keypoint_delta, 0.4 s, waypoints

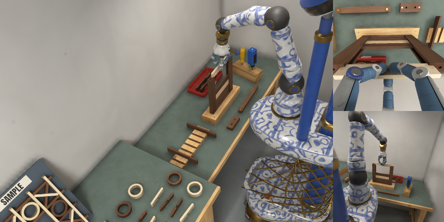R 133 1083 1435, -8 100 4, -91 -5 -42, 10, tips 0 -12 146, 10 4 145, -14 8 147. Base. Camera 1395, -11 69 72, 99 15 0

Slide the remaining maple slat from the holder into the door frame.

R502505502488500495507501504t500507497i492497496m513493493 B500500500
